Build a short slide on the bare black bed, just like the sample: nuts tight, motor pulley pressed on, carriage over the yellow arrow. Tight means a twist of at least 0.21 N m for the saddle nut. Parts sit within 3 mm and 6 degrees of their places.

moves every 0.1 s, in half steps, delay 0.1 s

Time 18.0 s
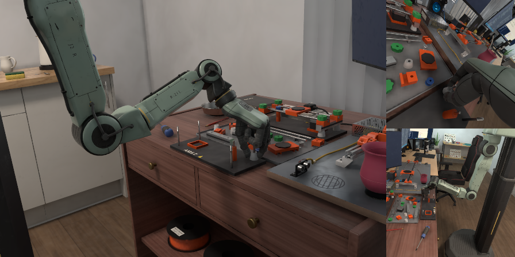C517 R537595487501600499591498459006t520539649i521574650m508554576r486552568e438561450

Rt500499500
Rt500499500i500500499
Rt500497500i500503500
Rt500495500i499506500m500500502r500499503
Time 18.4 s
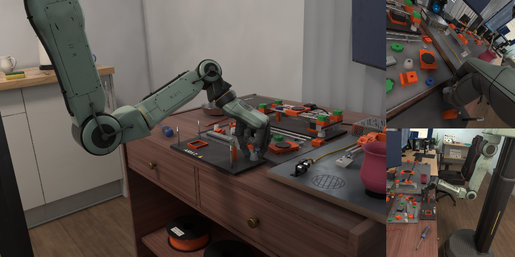C517 R537595487501600499591498459008t520537649i521575650m508553576r486551568e437561450

Ri499505500m500499505r500499506
Rt500498500i499502500m500500510r500500508
Rm500500508r500499507
Rr500499506
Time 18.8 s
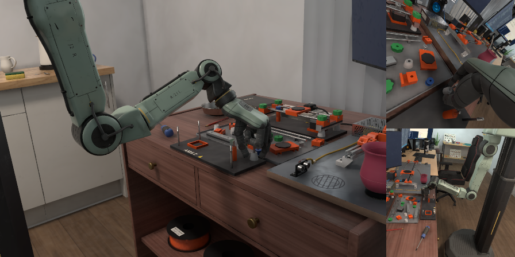C517 R537595487501600499591498459014t519532649i520580650m508552583r486550575e437561450

Rm500500503
Rm500500503
Rr500500501
R500496500m499500502
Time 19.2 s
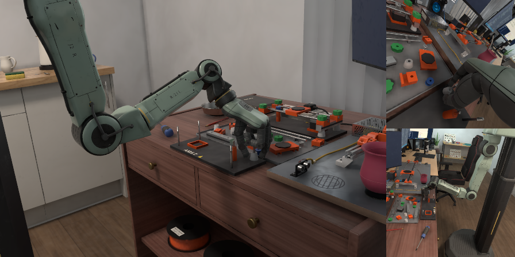C517 R537595487501600499591498459014t519532649i520580650m508552588r487549579e437561450

R500480500
R502462504t500499500i500501500
R511456522
R522464542
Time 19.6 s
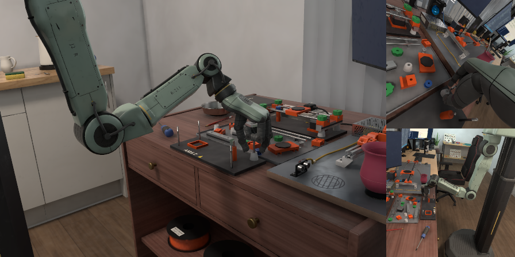C517 R538589487502600499591498459015t519532649i520580650m508552589r487549580e439560451

R532486563
R541504576501500503500
R542510581
R541510579
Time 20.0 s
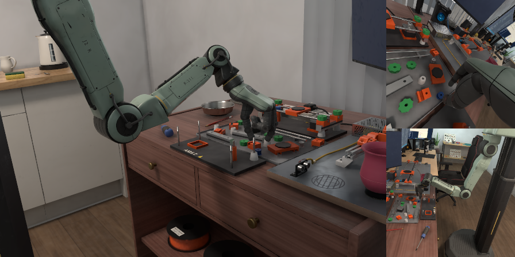C517 R545587502500600499591499459016t519532649i520580650m508552589r487549580e449557460

R534510567
R529508553503498499500
R520504538
R512502525
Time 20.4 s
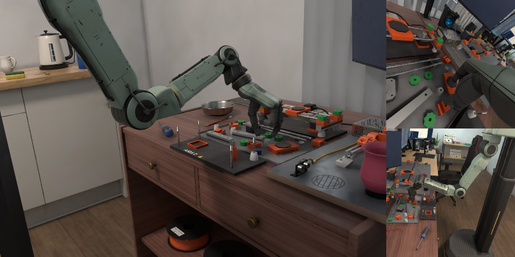C517 R553589515500600500591500459016t519532649i520580650m508552589r487549580e458552470

hold
R501500503
R500500500
hold
R500504500
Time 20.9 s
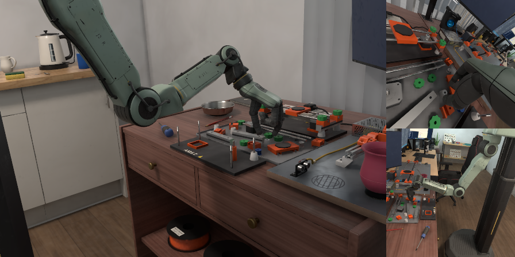C517 R554589518500600500591500460016t519532649i520580650m508552589r487549580e460551472

R500518500
R500532500t500502500i500498500
R500534500t500505499i500495499r500500499
R500528500t500502500i500499500r500499500
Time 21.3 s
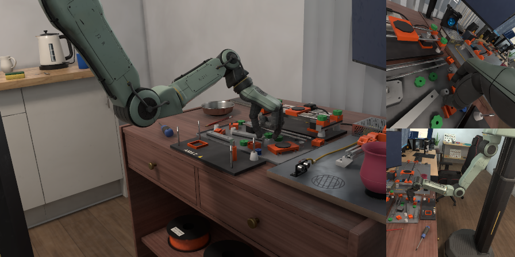C517 R554593518500600500591500460015t519532649i521580650m508552589r487549580e460551471

R500516500500500500500r500500501
Rr500500501
hold
Rt500501500i500498500
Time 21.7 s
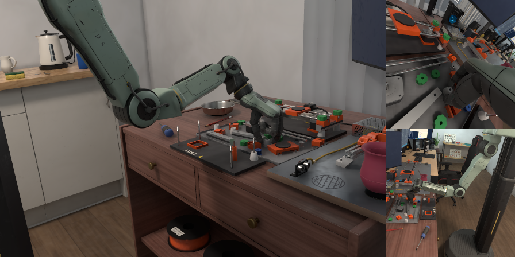C517 R554597518500600500591500460013t519534649i521579650m508552589r487548580e459552471

Rt500505500i500494500
hold
Rt500505500i500494500
Rt500501500i500498500
Rt501506498i501493498m500500499r500500499
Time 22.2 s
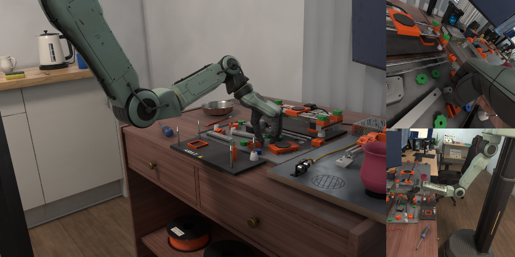C517 R554597518500600500591500460007t519537649i521574651m508552589r487548580e459552471

Rt501512496i502487495m500500496r500500496
Rt502517495i503483494
Ri503485495m500500496r500500496
Rt502517495m501500496r500500497
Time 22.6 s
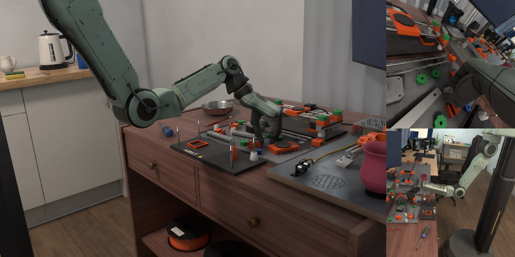C517 R554597518500600500591500460005t519538648i521572650m508552586r487548577e459552471

Ri502485495r500500497
Rm500500496r500500497
Rm500500496r500501497
R500496500
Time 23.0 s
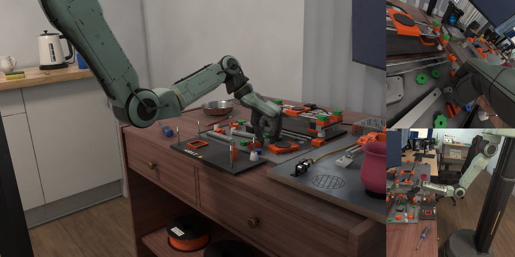C517 R554597518500600500591500460004t519539648i521572650m508552582r487549573e459552471

R500478500t503516495m500500496r500501497
R500458500
R500444500m500501498r500501497
R499436497
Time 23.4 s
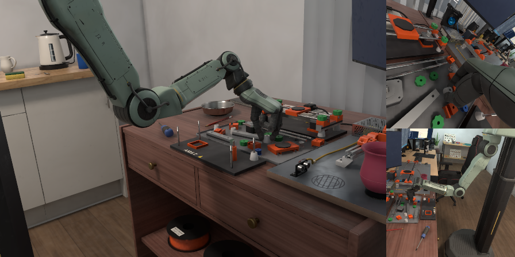C517 R554592518500600500591500460004t519539648i521572650m508553577r487550570e460551471

R490436486
R479442471m500501499r500501499
R461464447
R446486427
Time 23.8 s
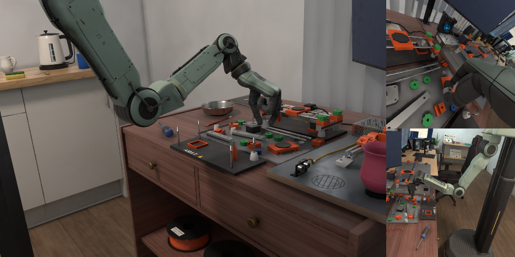C517 R551578515500600500591500460005t519539648i521572650m508554576r486551568e460552471

R438496420
R437498419
R437498419
R438498420
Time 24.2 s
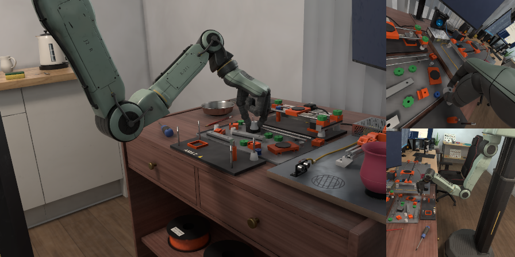C517 R539576498501600501591500460005t519539648i521572650m508554576r486551567e448558460

R441498424
R444500429
R455500441
R469500457
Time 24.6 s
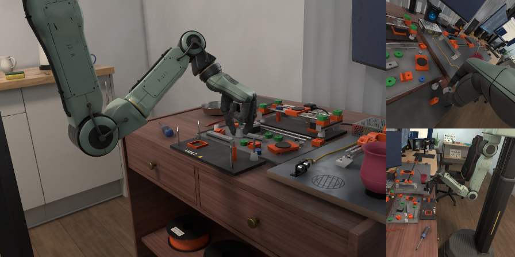C517 R526575482501600501592500460005t519539648i521572650m508554576r486551567e434561448

R477500470
R483500479
R491500489
R498500496
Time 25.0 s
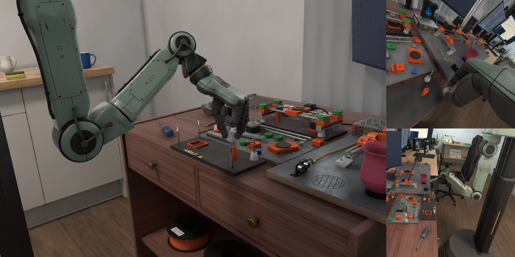C517 R520575474500600500591500460005t519539648i521572650m508554576r486551567e427561444

hold
hold
hold
R500504500497500501500
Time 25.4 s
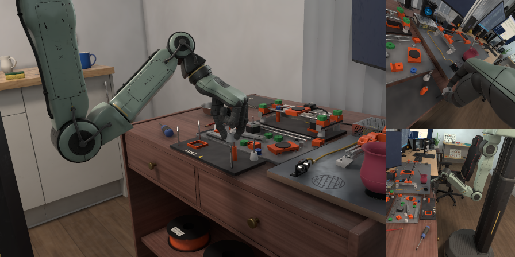C517 R520575474500600500591500460005t519539648i521572650m508554576r486551567e427561444

R502510501
R502512501
R500510500
R500510500
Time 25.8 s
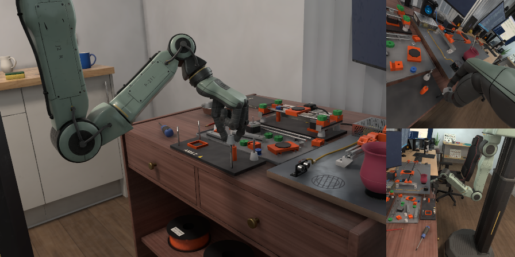C517 R520577474500600499591500459005t519539648i521572650m508554576r486551567e427561443

R499510502
R499510502
R500510500
R500508500
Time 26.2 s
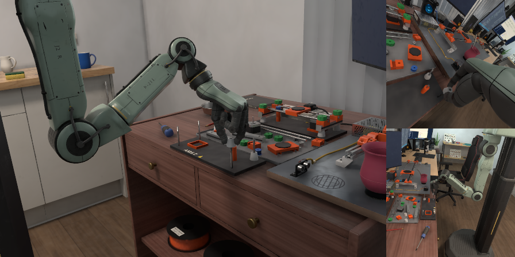C517 R520579474500600499591500459005t519539648i521572650m508554576r486551567e426561443

hold
R500500500
hold
hold
R500522500t504516495
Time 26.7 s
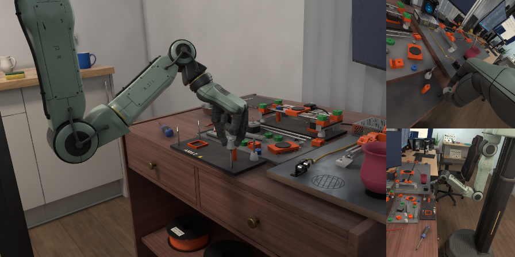C517 R520580474500600499591500459005t519539648i521572650m508554576r486551567e425561442

R500544500
R500556500
R500556500
R500544500
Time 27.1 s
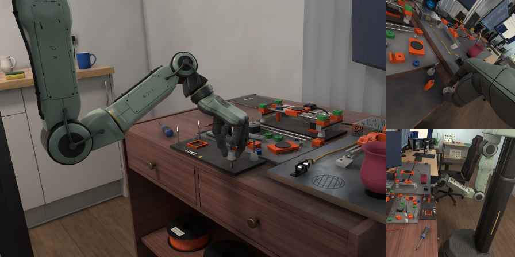C517 R520589474499600499591500460005t520539648i521572650m508554576r486551567e422561441

R500528500t503512497i502489497
R500514500t501504499i501496499
R499506502t499500500i500501500
Rt500499500
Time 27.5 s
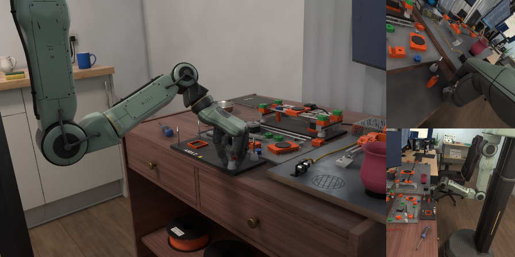C517 R520595474500600499591500459006t520538649i521573650m508554575r486551567e420561439

Rt500499500
Rt500499500i500500499
Rt500497500i499503500
Rt500495500i499505500
Ri499504500
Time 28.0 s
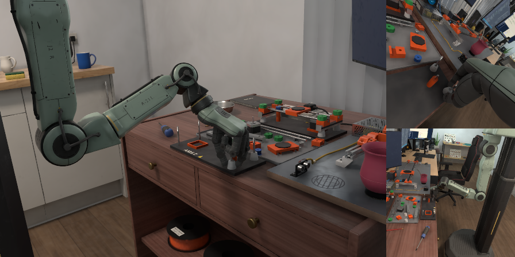C517 R520595474500600499591500460010t520536649i521576650m508554575r486551567e420561439

Rt500499500i500502500
hold
Ri500499500m500500501
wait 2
R500480500
R500458500
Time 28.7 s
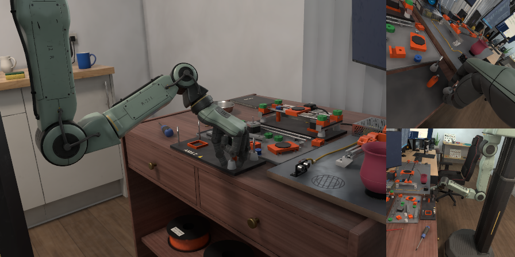C517 R520594474500600499591500460013t520534649i520578650m508554576r486551567e420561439

R502442501i500501500m500499501r500499501
R502438504499498502500t500499500i500502500m500499506r500498506
R505446528499488502500t500498500m500498508r500497508
R508464556499478502500i500502500m500499505r500498509
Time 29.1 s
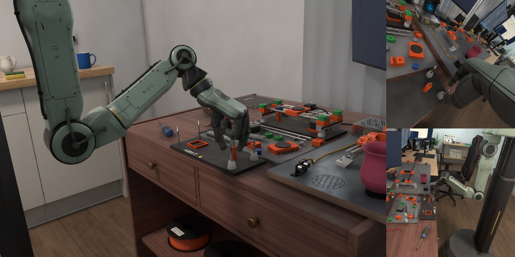C517 R520582475500600499592500461014t520533649i520579650m508553579r487550571e424561442

R512486578500468500500m500500503r500499506
R513506591500462500500m500500503r500500504
R512514597502460501500
R513514598502460501500
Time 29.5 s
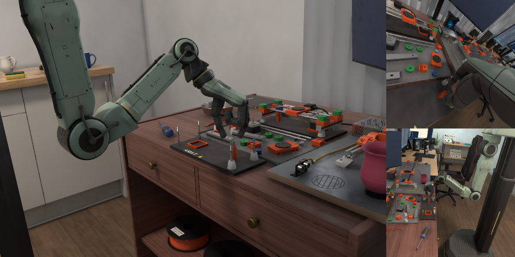C517 R523580492500600498599500485016t520532649i521581650m508552585r487548579e430561446

R514514597503460499500m499500503r500500501
R513516598503458499500
R513516598503458499500m500500503
R513514598504460501500
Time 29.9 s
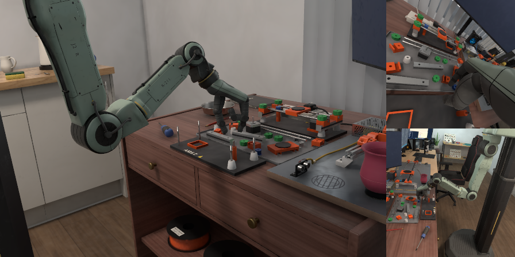C517 R525583514500600498599501516016t520532649i521581650m508552588r487548580e437560452

R513514596504460501500
R514514597503460499500
R514514594503460499500
R513514588504462501500
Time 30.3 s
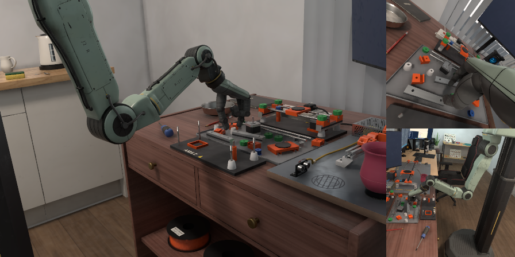C517 R528586536500600498589501545016t520532649i521581650m508552589r487548580e445558461

R510510574504470501500
R508508556503478499500
R506506538503484499500
R504504527503488499500
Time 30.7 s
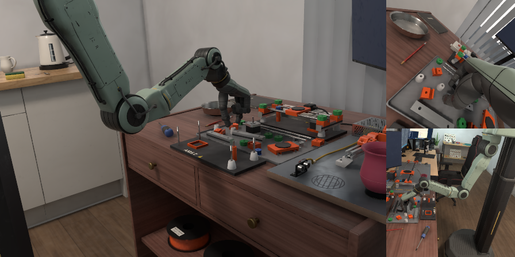C517 R530589550499600499577501563016t520532649i521581650m508552589r487548580e452555469

R504504522503490499500
R504504519503492499500
R501502513
R501500506
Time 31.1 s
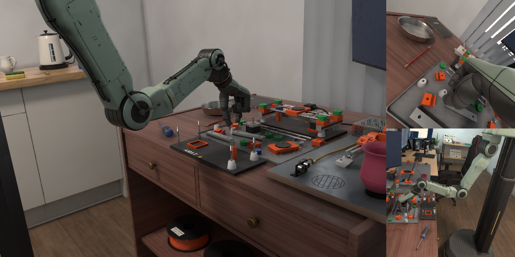C517 R531589555500600500573500568016t520532649i521581650m508552589r487548580e454553471

hold
hold
R499518497
R498532499500498500500t500502500i500499500
R500536500i500498500
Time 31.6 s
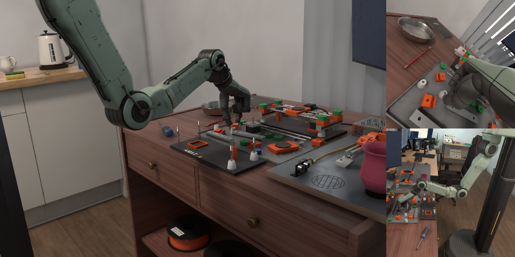C517 R531591556500600500573500568016t520532649i521581650m508552589r487548580e454553471

R502528501t500507499i500493499m500500499r500500498
R501516498t499500500i499500500m500501501r500501500
Rt500504499i500496499m500501500r500500499
R498500499t500497500i500502500m499500501r500500501
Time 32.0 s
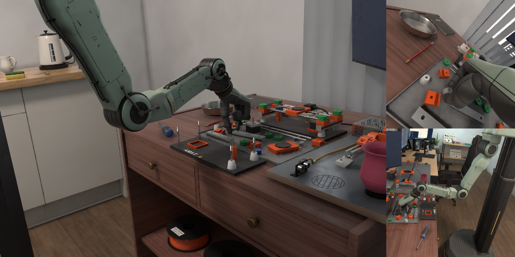C517 R531597556500600500572500569009t520536648i521577650m508552589r487548579e453554471

Rt500500501i500499500
Rt500502501i500498501
hold
Rt500506500i500496500
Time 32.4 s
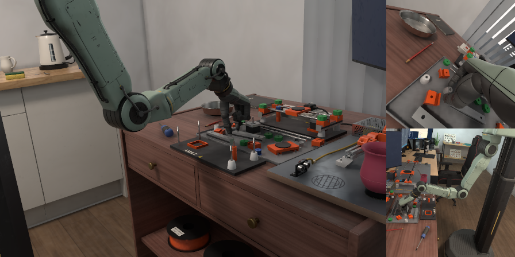C517 R531597555500600500572500569010t520535649i521577650m508552590r487548580e453554470

Rt500506500i501494500
Rt500501500i500498500
Rt500506498i501492498m500500499r500500499
Rt501513495i502487495m501500496r500500496
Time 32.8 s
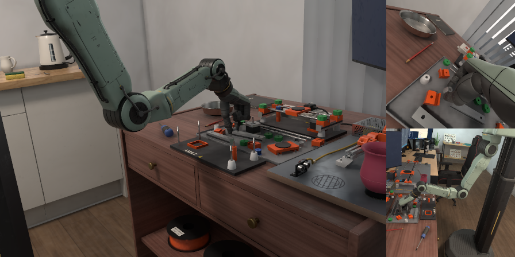C517 R531597555500600500572500569006t520538650i521575651m507552590r487548580e453554470

Rt502518494i503483494
Ri503485495m500500496r500500496
Ri502484495m500500496r500500497
Ri502484495m500500496r500500497
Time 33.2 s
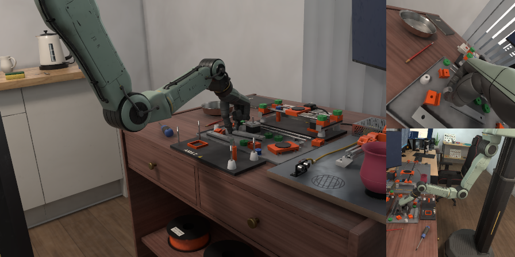C517 R531597555500600500572500569004t520540648i522573650m508552585r487548575e453554470

Rm500500496r500501497
R500496500m500500496r500501497
R493476496
R482454490500498500500m500500496r500501497
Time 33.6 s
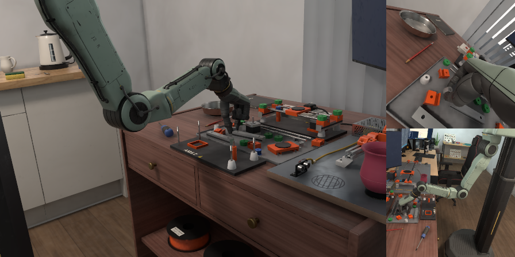C517 R531596555500600500572500569004t520540648i521573650m508552580r487549571e453554470

R459446479500494500500
R435448468500492500500
R422450462499492502500m500501498r500501498
R419452459499490502500
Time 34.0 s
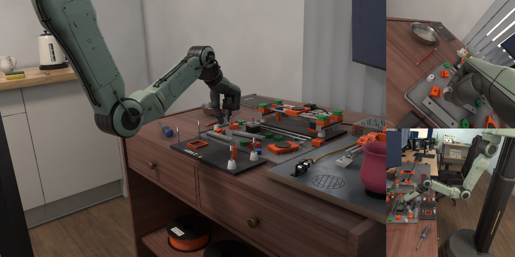C517 R520584550501600501569499572004t520540648i521573650m508552577r487550569e448556466

R419454459499490502500
R425458461499490502500
R441476470499492502500
R460496480498494503500
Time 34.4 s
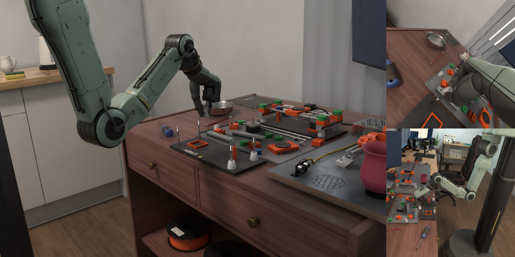C517 R504575541501600501564498577004t520540648i521573650m508553575r486551567e439559458

R480504491
hold
hold
hold
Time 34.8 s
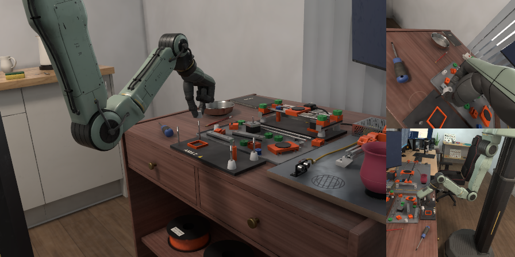C517 R500575539500600500563500578004t520540648i521573650m508553575r486551567e437560455

R500502500
R498506499
R498510499499500497500
R498510499
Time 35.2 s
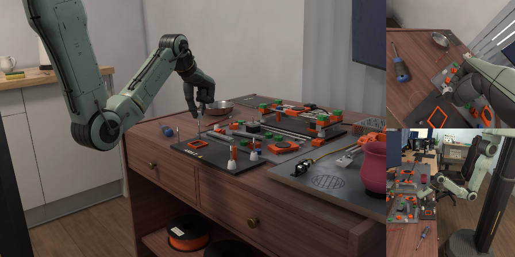C517 R500576539500600500563500578004t520540648i521573650m508553575r486551567e436560455

R499510502
R499510502501500498500
R500510500
R500510500
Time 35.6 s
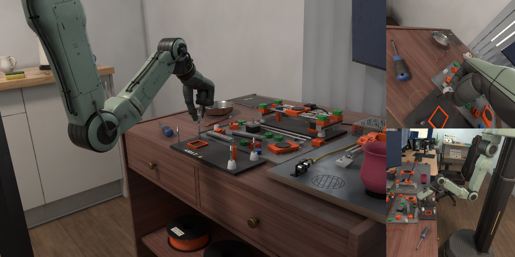C517 R499578539501600500563499578004t520540648i521573650m508553575r486551567e435560454

R500508500
R500508500
hold
hold
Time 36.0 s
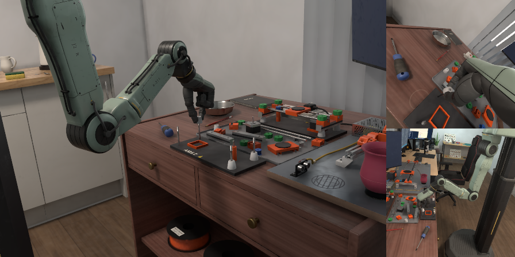C517 R499580539502600500563499578004t520540648i521573650m508553575r486551567e434561453

hold
R500520500
R500544500
R500556500
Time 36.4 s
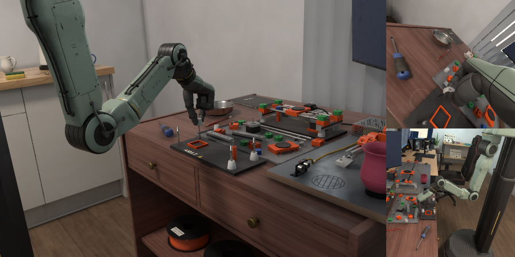C517 R499583539502600500563499578004t520540649i521573650m508553575r486551567e434561452

R500556500
R500544500
R500530500t502513496i502488496
R500514500t501504499i501496499
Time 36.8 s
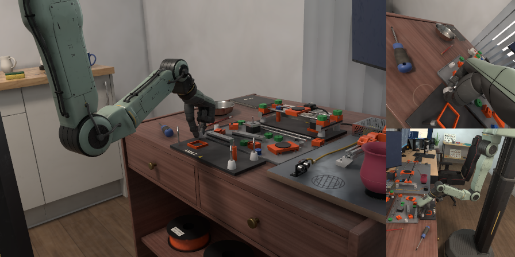C517 R500594539501600500563499578004t520540649i521573650m508553575r486551567e431561449

R500506500t500499500i500501500
hold
Rt500499500i500501500
hold
Rt500497500i500503500
Rt500495500i499505500m500498504r500499503
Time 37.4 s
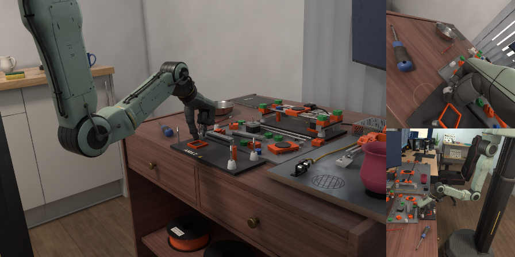C517 R500595539501600500563499578008t520537649i521575650m508554575r486551567e431561449

Rm500499506r500498507
Rm500499512r500497508
Rm500501512r500498508
Ri500499500r500500506
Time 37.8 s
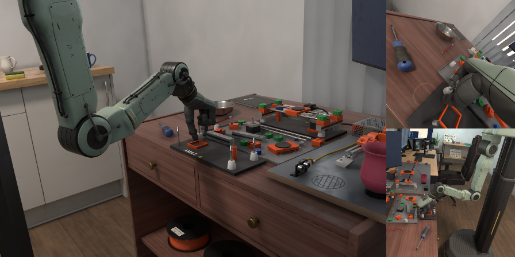C517 R500595539501600500563499578014t520533649i520580650m508552584r487548575e431561449

Rm499502509
hold
Rm500500501r500500501
R500496500
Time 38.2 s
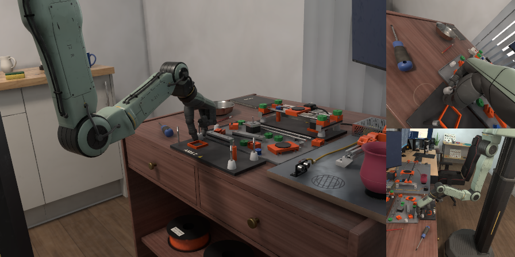C517 R500595539502600500563499578015t520532649i520579650m508553595r487549579e431561449

R500480500
R500462500m500499497
R500448500
R500438500
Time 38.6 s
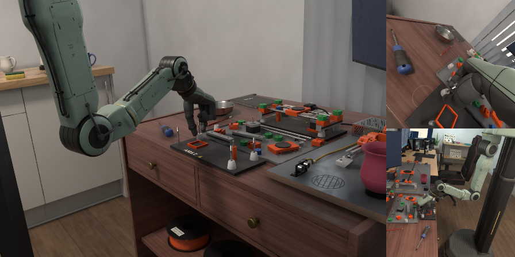C517 R499589539502600500563499578014t520532649i521579650m508553591r487549580e431561450

R500436500
R504440505499502502500t500499500i500502500
R515460525499506502500
R527486545499512502500
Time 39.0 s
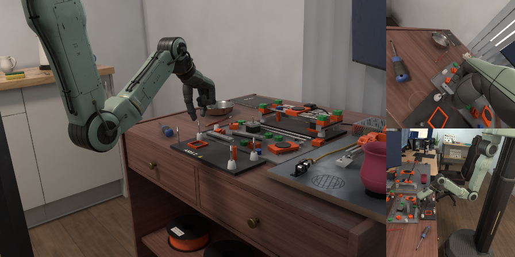C517 R500576540502600501564499577015t520532649i521580650m508552590r487549580e435560454

R536516561499516502500
R542536570500518500500
R542544570500518500500
R541542569500518500500
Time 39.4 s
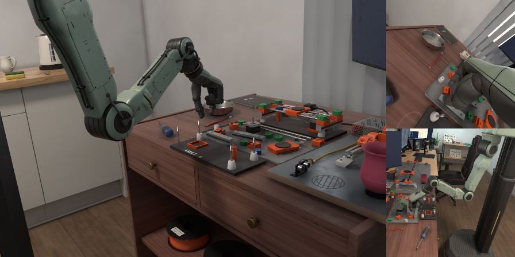C517 R508580554500600499573500569016t520531649i521581650m508552590r487549580e442558465

R535538560503516499500
R528530548503512499500
R519522532501508498500
R513514521501506498500
